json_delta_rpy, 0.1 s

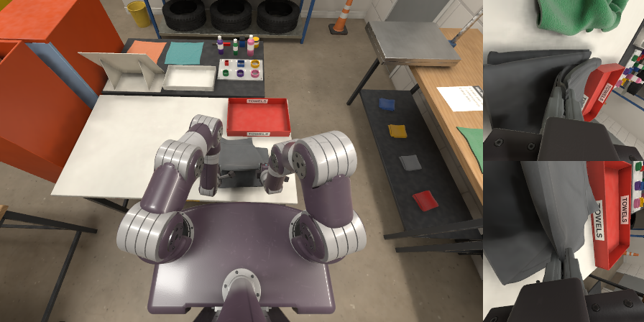R 430 -103 119, 71 11 -70, 70 1 71, 8. L 419 117 119, 70 -7 -71, 71 8 70, 7. Base. Head 0 63. Camera 7 0 1018, 45 0 -89, 0 -100 0

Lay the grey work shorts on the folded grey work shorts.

{"right": {"position": {"x": -7.0, "y": 0.5, "z": -6.9}, "rotation": {"roll": 0.1, "pitch": 0.0, "yaw": -0.2}, "grip": 0.06}, "left": {"position": {"x": -6.7, "y": 0.3, "z": -7.3}, "grip": 0.05}}
